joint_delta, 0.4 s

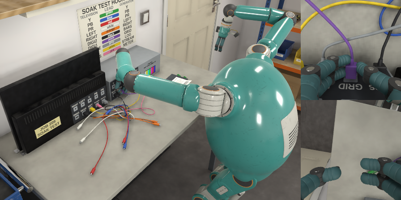R joints 107 119 -75 126 111 -88 -72, 341 -405 1051, 11 2 -99, -25 97 -1, 26, tips 0 -22 130, 12 21 131, -12 21 130. L joints 101 38 -75 59 88 -82 -49, 639 114 895, 9 -3 -100, 3 100 -2, 9, tips 0 15 144, 12 -8 146, -12 -13 146. Torso joints 443. Base. Camera -332 1072 1785, 51 -64 -57, -78 -63 1

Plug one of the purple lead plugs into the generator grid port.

R499495499496499500500501t500500500i500500500m500500500 L505473502438501498465491t500468481i500526485m500528486 B500500500
